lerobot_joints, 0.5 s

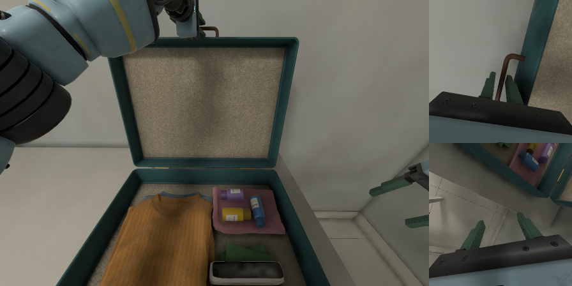R joints 152 95 -108 121 -75 85 78, 395 -414 215, 24 30 -93, 71 59 37, 70. L joints 144 3 -83 35 -105 45 118, 793 42 565, 92 -29 -27, -28 0 -96, 22. Torso joints 398. Base. Head 0 34. Camera 205 0 521, 83 0 -56, 0 -100 0
{"right_j1.pos": 152.0, "right_j2.pos": 95.1, "right_j3.pos": -107.9, "right_j4.pos": 121.4, "right_j5.pos": -75.0, "right_j6.pos": 85.0, "right_j7.pos": 78.0, "right_grip.pos": 64, "left_j1.pos": 144.0, "left_j2.pos": 3.0, "left_j3.pos": -83.3, "left_j4.pos": 35.0, "left_j5.pos": -105.4, "left_j6.pos": 45.2, "left_j7.pos": 118.4, "left_grip.pos": 20, "t1.pos": 398.4, "forward.pos": 0.0, "left.pos": 0.0, "turn_left.pos": 0.0, "pan.pos": 0.0, "tilt.pos": 34.4}

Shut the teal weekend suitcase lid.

{"right_j1.pos": 152.0, "right_j2.pos": 95.1, "right_j3.pos": -107.9, "right_j4.pos": 121.4, "right_j5.pos": -75.0, "right_j6.pos": 85.0, "right_j7.pos": 78.0, "right_grip.pos": 64, "left_j1.pos": 143.7, "left_j2.pos": 2.0, "left_j3.pos": -83.1, "left_j4.pos": 33.2, "left_j5.pos": -105.1, "left_j6.pos": 44.7, "left_j7.pos": 117.3, "left_grip.pos": 17, "t1.pos": 398.4, "forward.pos": 0.0, "left.pos": 0.0, "turn_left.pos": 0.0, "pan.pos": 0.0, "tilt.pos": 34.4}
